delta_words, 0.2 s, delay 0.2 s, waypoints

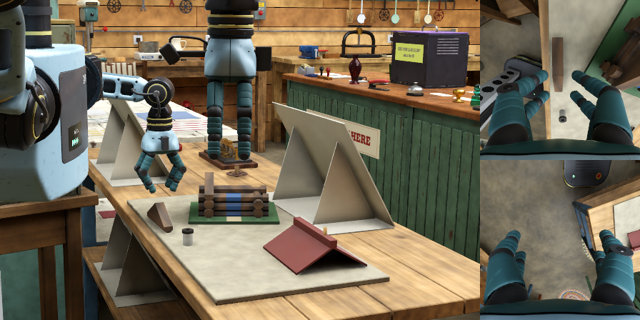R -12 167 953, 0 100 0, 0 0 100, 112, tips 19 -66 131, 19 66 131, -19 66 131, -19 -66 131. L -184 406 1684, 0 100 1, 92 0 39, 33, tips 19 25 131, 19 -25 131, -19 -25 131, -19 25 131. Base. Camera 516, 0 20 98, 100 -1 0

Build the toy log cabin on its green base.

R right 1 L left 3 down 17 near 2 ccw 1 close 1t500500499i500500500m500499500r500500499 B500500500
